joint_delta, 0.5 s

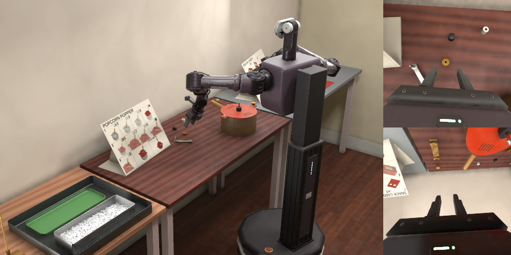R joints 30 69 -12 141 -69 -30 118, 488 -195 1117, 78 26 -57, -31 95 0, 30. L joints 96 55 -123 105 -46 -27 -35, 543 284 864, 46 9 -89, 19 -98 0, 50. Torso joints 748. Base. Camera -1632 1949 2146, 71 -55 -43, -61 -79 0

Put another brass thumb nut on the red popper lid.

R499500500500501499499500 L491501503493502494501500 B500500500
